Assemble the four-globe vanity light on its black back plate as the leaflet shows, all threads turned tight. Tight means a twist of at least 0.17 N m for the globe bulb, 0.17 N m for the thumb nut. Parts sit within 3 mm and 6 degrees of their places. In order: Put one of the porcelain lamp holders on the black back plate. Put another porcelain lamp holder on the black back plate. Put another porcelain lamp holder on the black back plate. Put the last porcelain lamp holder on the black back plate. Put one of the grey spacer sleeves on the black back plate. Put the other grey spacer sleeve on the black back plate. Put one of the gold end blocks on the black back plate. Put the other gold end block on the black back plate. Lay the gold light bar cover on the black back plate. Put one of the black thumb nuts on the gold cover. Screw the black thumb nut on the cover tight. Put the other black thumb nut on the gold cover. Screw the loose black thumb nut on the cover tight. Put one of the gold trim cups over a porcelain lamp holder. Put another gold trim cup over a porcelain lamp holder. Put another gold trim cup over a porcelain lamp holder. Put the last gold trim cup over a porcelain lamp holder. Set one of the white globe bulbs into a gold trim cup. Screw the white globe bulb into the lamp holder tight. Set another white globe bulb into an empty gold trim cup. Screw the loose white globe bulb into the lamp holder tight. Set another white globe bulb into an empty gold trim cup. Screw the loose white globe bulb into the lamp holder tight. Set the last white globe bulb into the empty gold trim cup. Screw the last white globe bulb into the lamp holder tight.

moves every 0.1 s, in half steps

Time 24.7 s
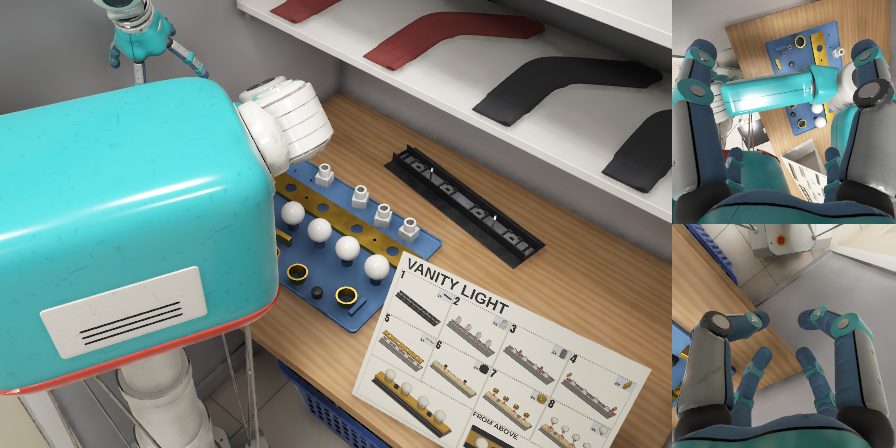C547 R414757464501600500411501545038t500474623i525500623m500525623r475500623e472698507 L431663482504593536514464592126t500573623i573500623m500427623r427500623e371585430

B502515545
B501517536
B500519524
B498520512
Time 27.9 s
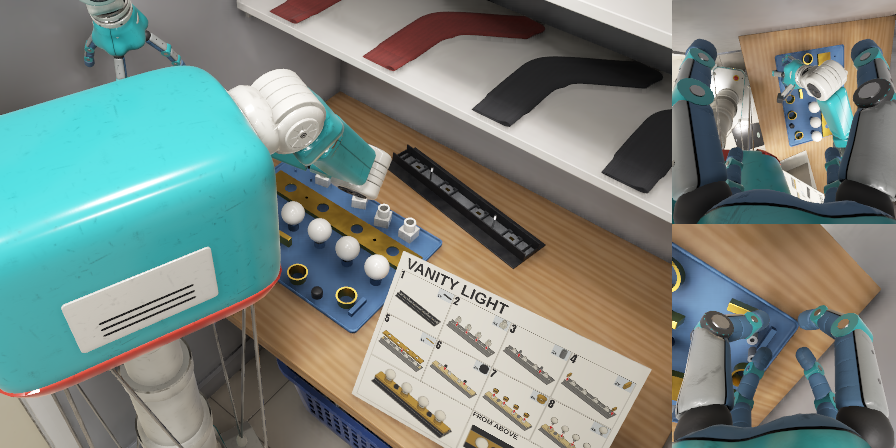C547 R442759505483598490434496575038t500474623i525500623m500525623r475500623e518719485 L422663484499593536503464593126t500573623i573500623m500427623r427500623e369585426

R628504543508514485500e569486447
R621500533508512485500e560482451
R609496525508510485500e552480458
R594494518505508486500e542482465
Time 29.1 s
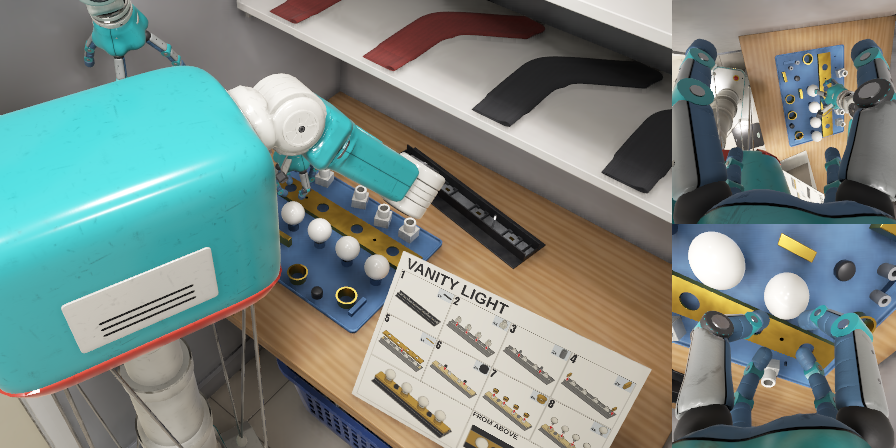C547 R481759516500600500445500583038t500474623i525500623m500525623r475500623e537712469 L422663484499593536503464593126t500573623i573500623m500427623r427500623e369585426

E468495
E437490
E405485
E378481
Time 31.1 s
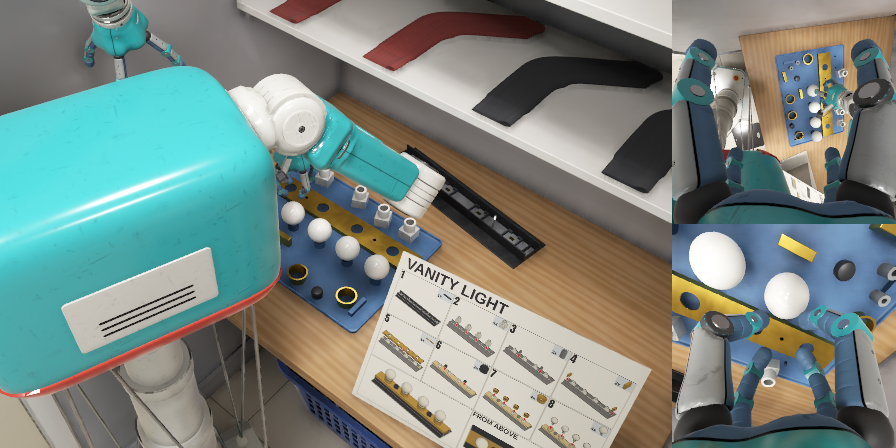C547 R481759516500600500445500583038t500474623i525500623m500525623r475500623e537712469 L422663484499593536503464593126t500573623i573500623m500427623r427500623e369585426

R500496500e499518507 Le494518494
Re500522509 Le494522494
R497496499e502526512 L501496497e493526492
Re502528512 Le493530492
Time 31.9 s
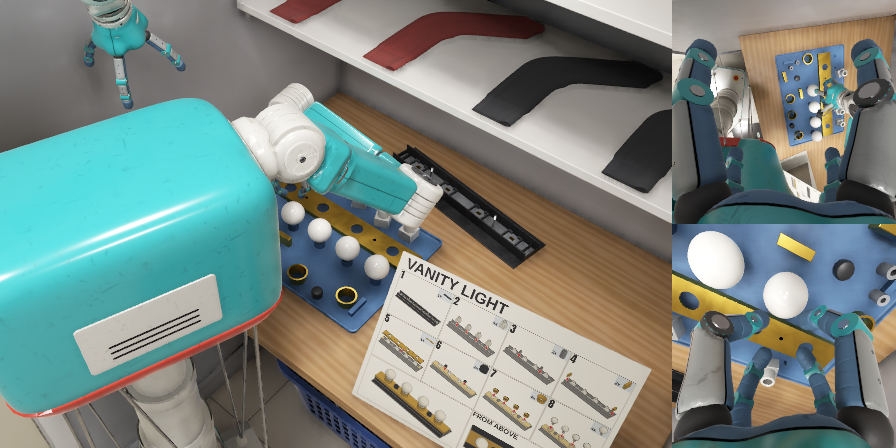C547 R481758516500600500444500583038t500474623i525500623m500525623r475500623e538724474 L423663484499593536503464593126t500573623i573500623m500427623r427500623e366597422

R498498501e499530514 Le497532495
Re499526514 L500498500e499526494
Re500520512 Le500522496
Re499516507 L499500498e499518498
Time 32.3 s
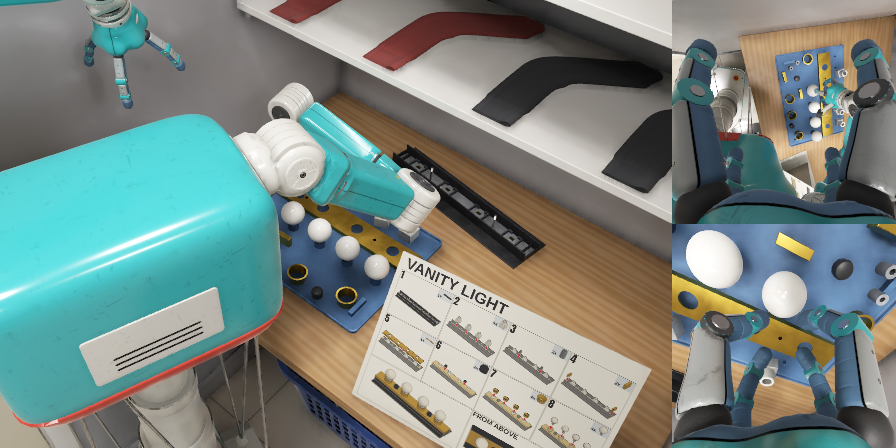C547 R481759516500600500444500583038t500474623i525500623m500525623r475500623e538730477 L423663484500593536503464593126t500573623i573500623m500427623r427500623e366603421

R501500497 Le499510498
hold
R500498500
hold
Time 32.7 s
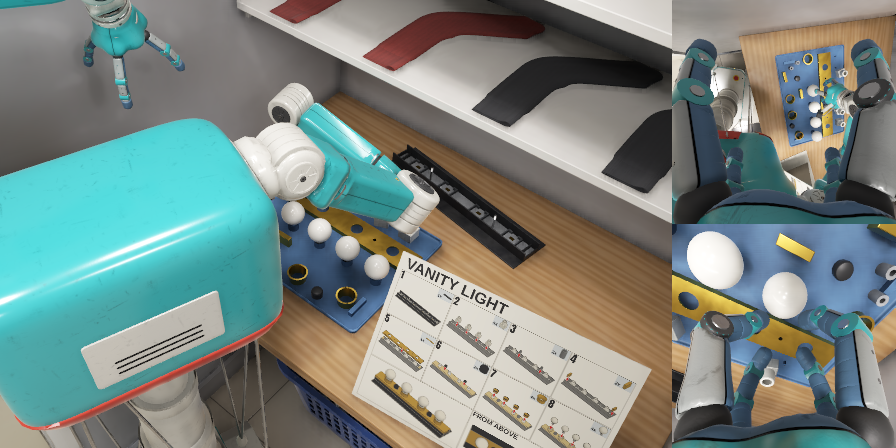C547 R481759516500600500444500583038t500474623i525500623m500525623r475500623e538731477 L422663484500593536503464593126t500573623i573500623m500427623r427500623e366604421

hold
R502500499
R511500503e511490496
R523500508501500502500e526476493
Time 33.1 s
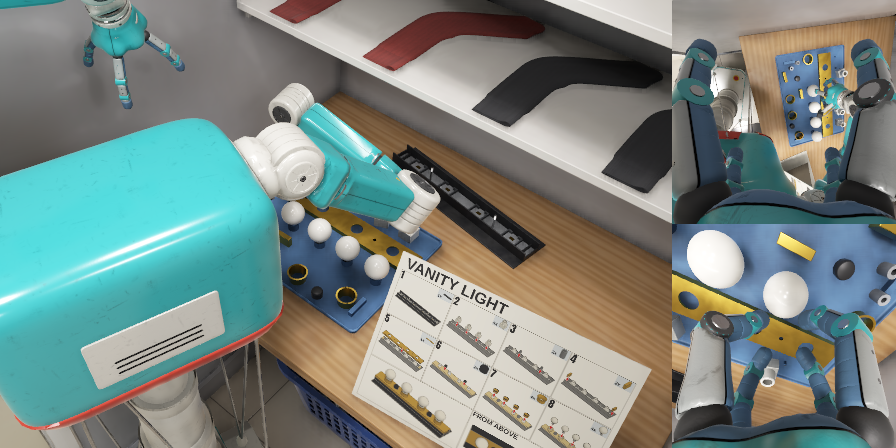C547 R482759517500600500444500583038t500474623i525500623m500525623r475500623e539730477 L422663484500593536503464593126t500573623i573500623m500427623r427500623e366604421

R543504515502500503500e546454484
R563508522e559434479
R577508533e558420481
R583510539e542438481
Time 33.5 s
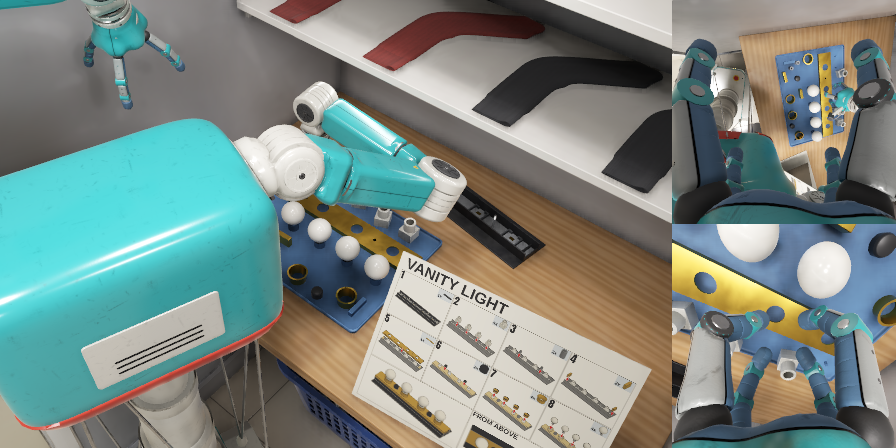C547 R494761522498600500445499583038t500474623i525500623m500525623r475500623e550717474 L423663484500593536504464593126t500573623i573500623m500427623r427500623e365604421

R583512543 L500498500
R581514547499500498500
R574522543
R564528538501502497500
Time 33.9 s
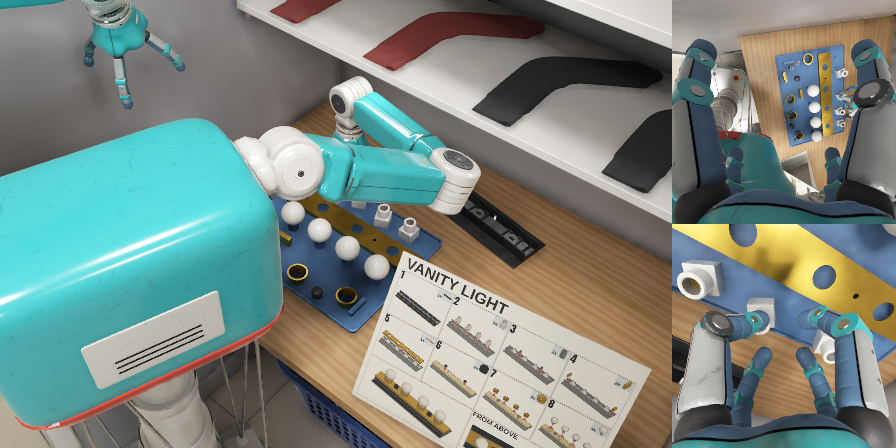C547 R511765532498600500445499583038t500474623i525500623m500525623r475500623e554711471 L423663484500593536503464593126t500573623i573500623m500427623r427500623e366604421

R546526525501502497500
R527518515
R511510508
hold
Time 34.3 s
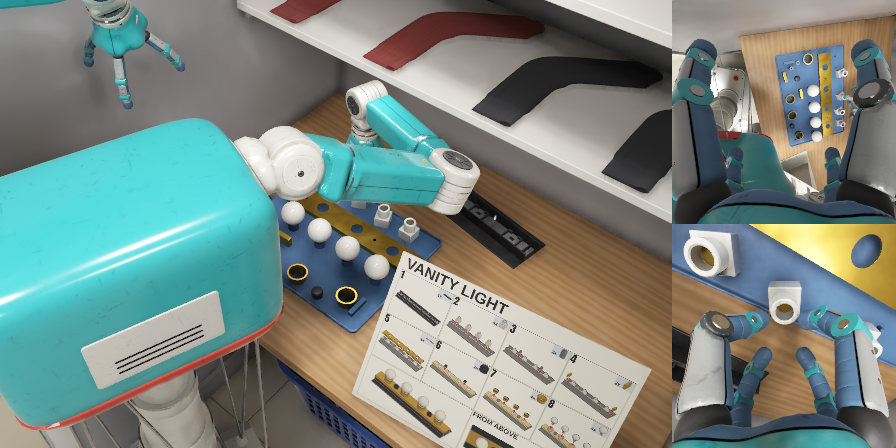C547 R518769536499600500445500584038t500474623i525500623m500525623r475500623e553712472 L423663484500593536503464593126t500573623i573500623m500427623r427500623e366604421

R500498500
hold
hold
R499498494
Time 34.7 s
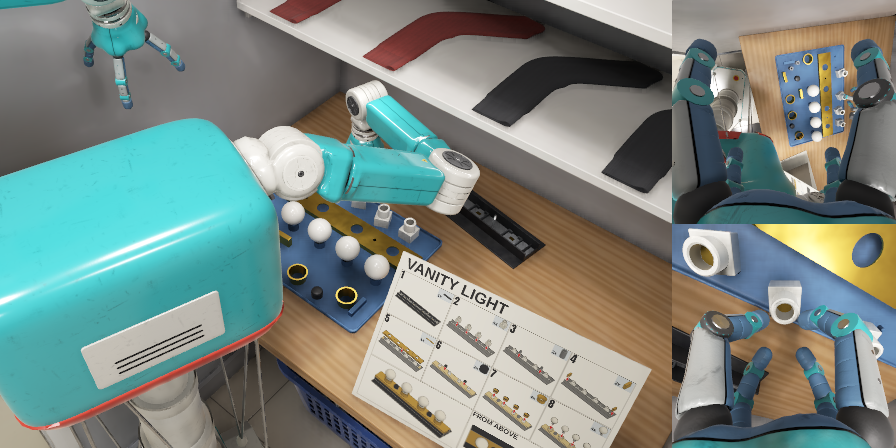C547 R518769536500600500445500584038t500474623i525500623m500525623r475500623e553712472 L423663484500593536503464593126t500573623i573500623m500427623r427500623e366604421

R499502489499500498500
R496516484
R495528482
R497528486
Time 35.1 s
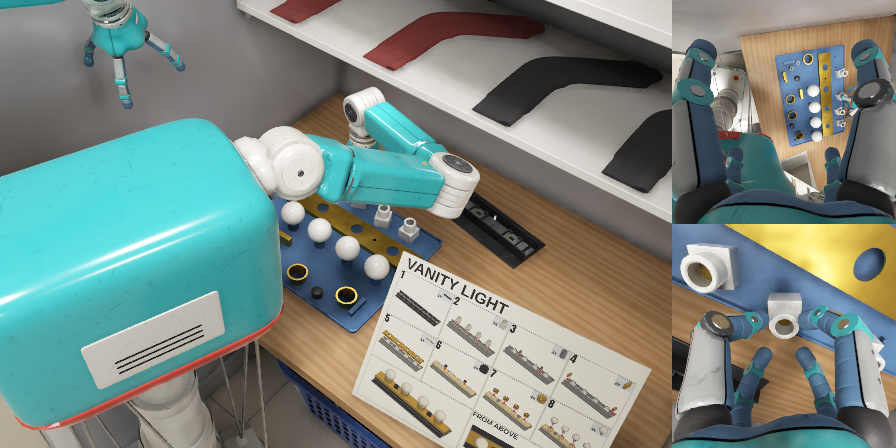C547 R517773534500600500445500584038t500474623i525500623m500525623r475500623e553713470 L422663484500593536503464593126t500573623i573500623m500427623r427500623e366604421

R498522492
R500512496
hold
R500498500
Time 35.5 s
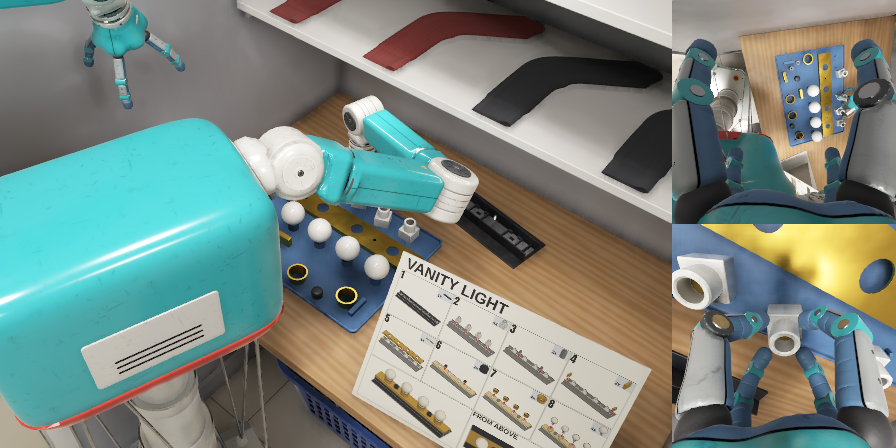C547 R517776533500600500445500584038t500474623i525500623m500525623r475500623e553715469 L423663484500593536504464593126t500573623i573500623m500427623r427500623e366604421

hold
hold
hold
Rt500505500i495500500m500495500r505500500
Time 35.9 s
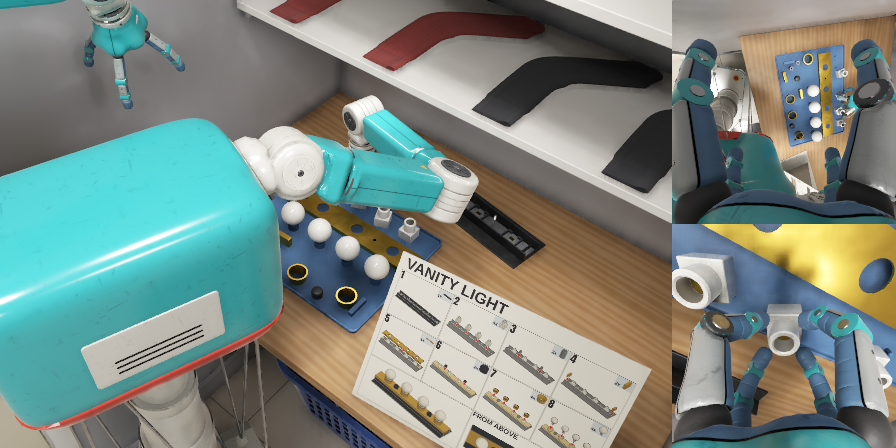C547 R517776533500600500445500584038t500474623i525500623m500525623r475500623e553715469 L423663484500593536504464593126t500573623i573500623m500427623r427500623e366604421

hold
Rt500505500i494500500m500494500r506500500
Rt500505500i494500500m500494500r506500500
Rt500505500i494500500m500494500r506500500
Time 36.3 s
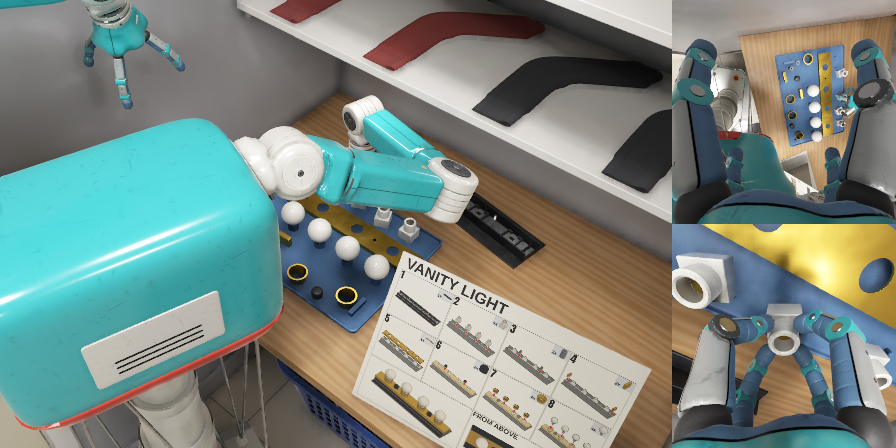C547 R517776533500600500445500584027t500480623i520500623m500520624r480500624e553715469 L423663484500593536504464593126t500573623i573500623m500427623r427500623e366604421

Rt500505500i494500500m500494500r506500500
Rt500501500i497500499m500497499r503500499
Rt500505497i491500495m500491495r509500495
Rt500510495i485500492m500485492r515500492
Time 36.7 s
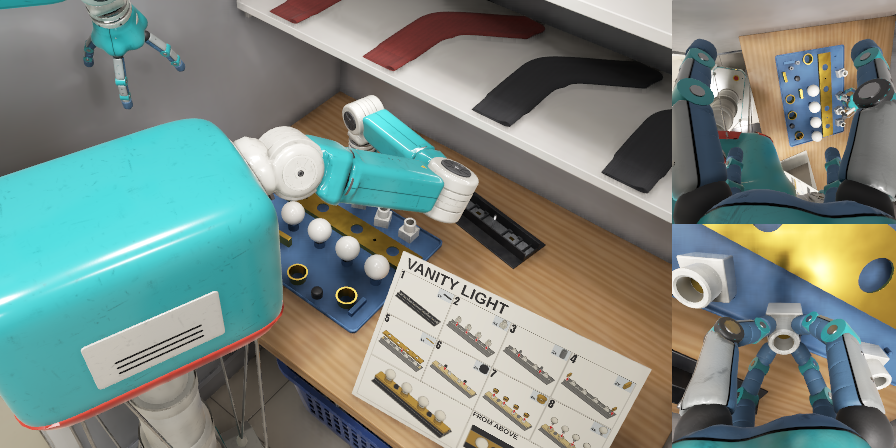C547 R517776533500600500445500584023t500482624i518500624m500518624r482500624e553715469 L423663484500593536504464593126t500573623i573500623m500427623r427500623e366604421

Rt500512493i482500490m500482490r518500490
R500492500t500511494i483500491m500483491
R501480502
R509470509502506499500
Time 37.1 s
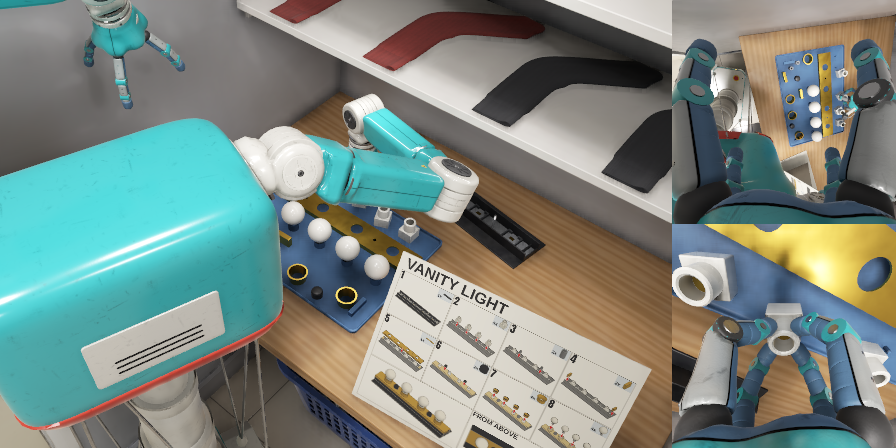C547 R517775533500600500445500584021t500483622i517500623m500517623r483500623e553714469 L423663484500593536504464593126t500573623i573500623m500427623r427500623e366604421

R521468521503512501500
R533472539502520503500
R545480557503528505500
R557486567503532505500
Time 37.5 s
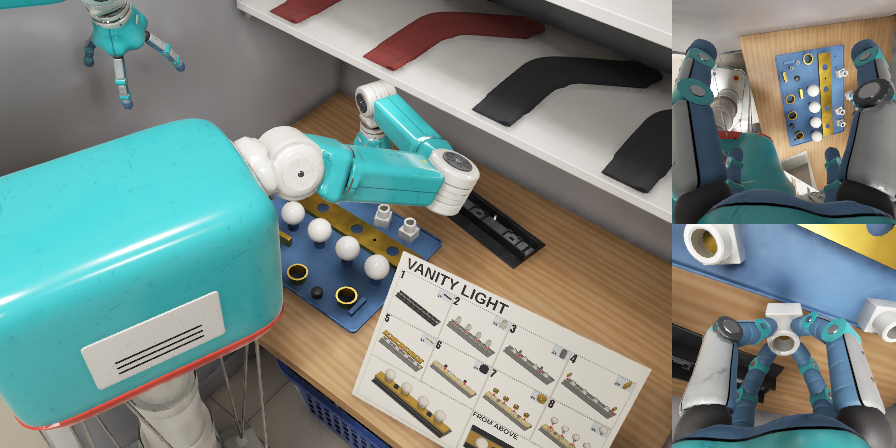C547 R524769541498600501458498591021t500483622i517500623m500517623r483500623e553712472 L423663484500593536504464593126t500573623i573500623m500427623r427500623e366604421

R566488566501534506500
R574488560498536508500
R582488548496536509500
R583492543495536507500
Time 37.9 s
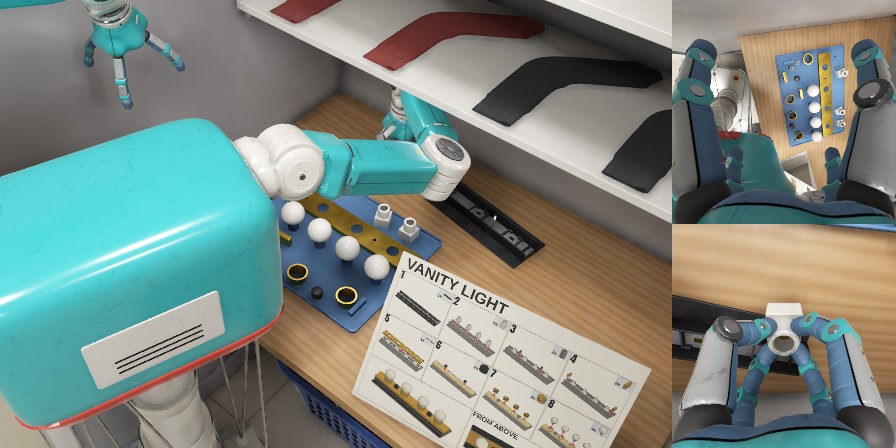C547 R540767555492600501484498599021t500483622i517500623m500517623r483500623e550711481 L423663484500593536504464593126t500573623i573500623m500427623r427500623e366604421

R576498542496532505500
R559506536497526504500
R537512525497518504500
R521508513498510501500
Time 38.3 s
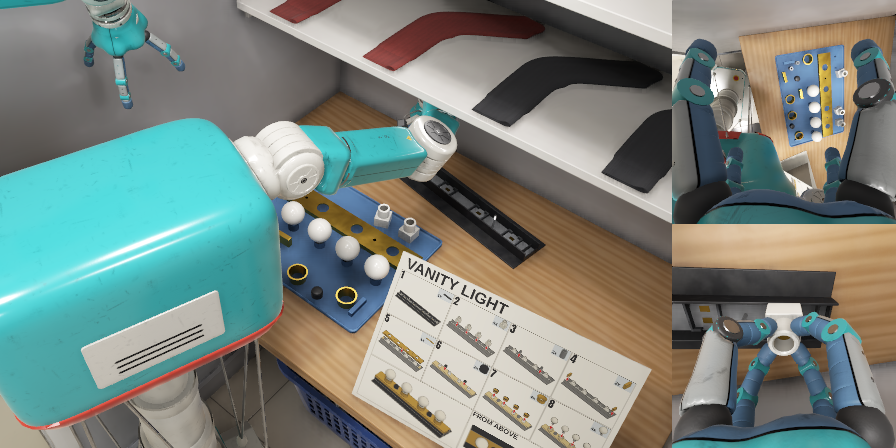C547 R552768563488599500504501600021t500483622i517500623m500517623r483500623e544710492 L422663484500593536504464593126t500573623i573500623m500427623r427500623e366604421

R509502504500504500500
hold
hold
hold
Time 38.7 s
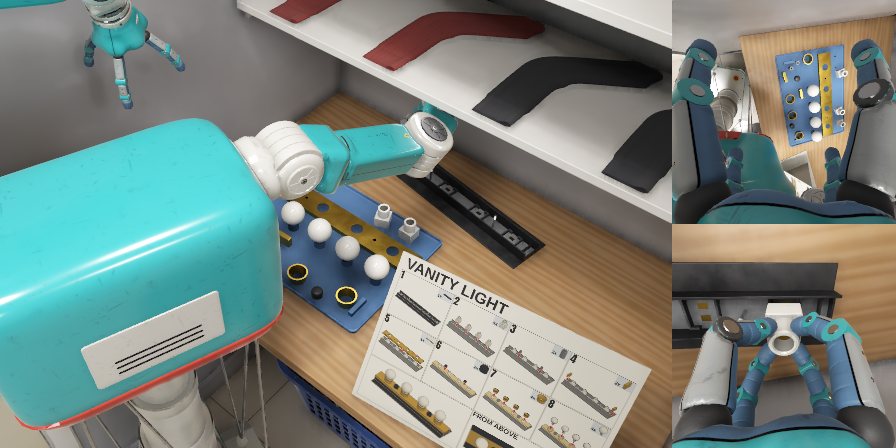C547 R554769564488599500506501600021t500483622i517500623m500517623r483500623e543709493 L423663484500593536504464593126t500573623i573500623m500427623r427500623e366604421

R498500501502500499500
R497504504504502500500
R499506503
R500508500501502502500
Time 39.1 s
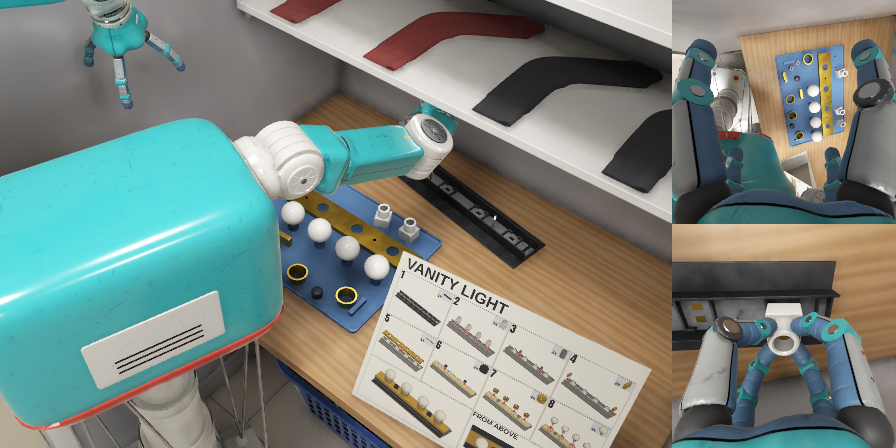C547 R553770565488599502507499600021t500483622i517500623m500517623r483500623e543710493 L423663484500593536504464593126t500573623i573500623m500427623r427500623e366604421

R500508500
R500508500
R500508500
R500508500
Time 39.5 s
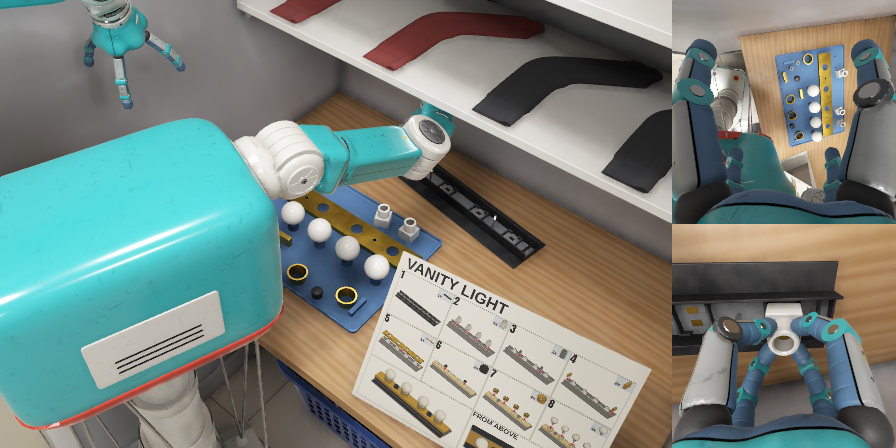C547 R553772565487599502507499600021t500483622i517500623m500517623r483500623e542711493 L423663484500593536504464593126t500573623i573500623m500427623r427500623e366604421

R502506499
R503502498
R503500498
R503498498
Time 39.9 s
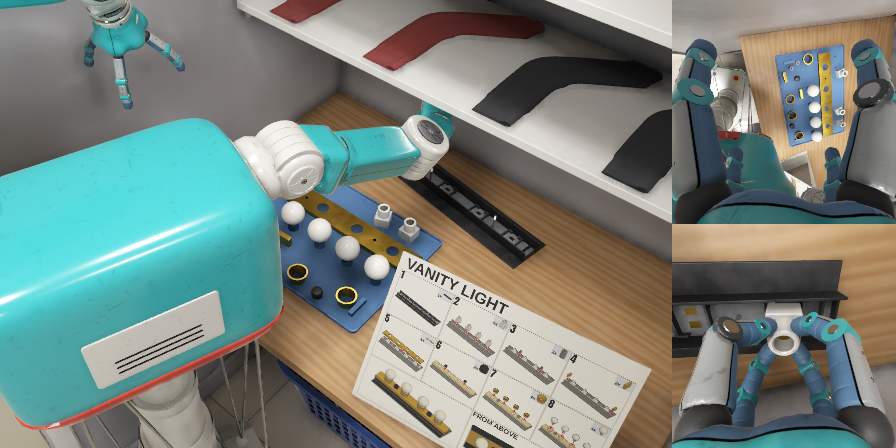C547 R554774565487599502507499600021t500483622i517500623m500517623r483500623e542712494 L423663484500593536504464593126t500573623i573500623m500427623r427500623e366604421

R502498499500500496500
R496500500498500485500
R491500500498500480500
R491502500498500485500
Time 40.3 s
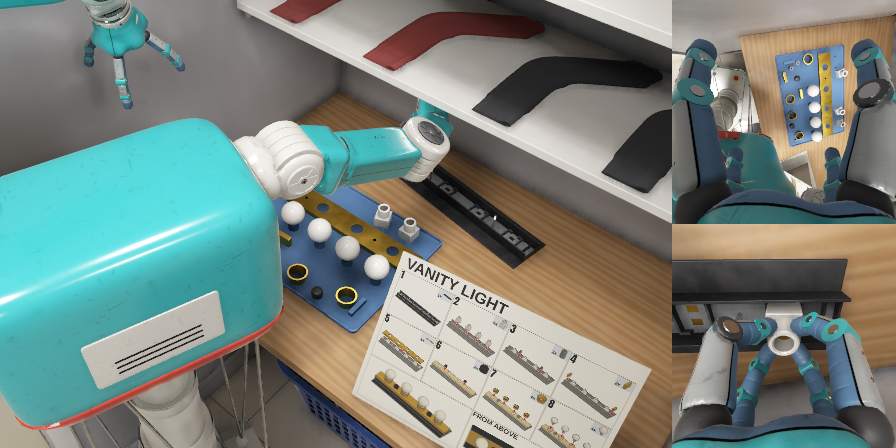C547 R553774565496600501507499600021t500483622i517500623m500517623r483500623e542712493 L422663484500593536504464593126t500573623i573500623m500427623r427500623e366604421

R494504501500500491500
R497506499
R499506498
hold
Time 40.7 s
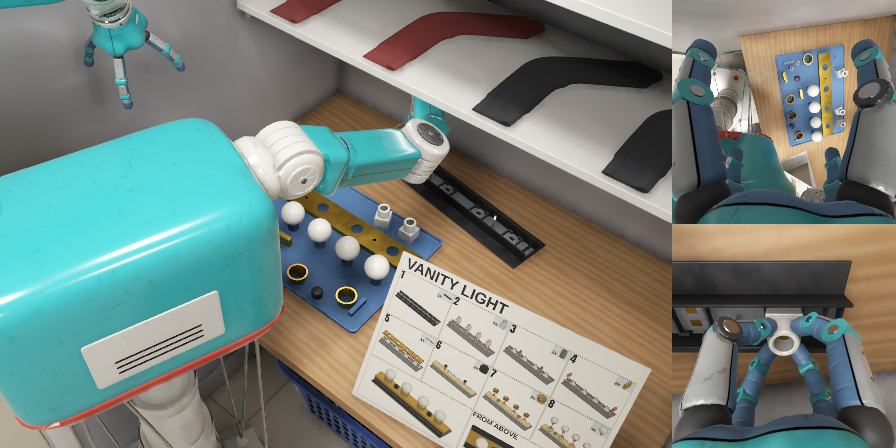C547 R552776565500600501507499600021t500483622i517500623m500517623r483500623e542713492 L423663484500593536504464593126t500573623i573500623m500427623r427500623e366604421

hold
Rt500509496i486500493m500486493r514500493
Rt500504499i494500498m500494498r506500498
Rt500499500i501500500m500501500r499500500
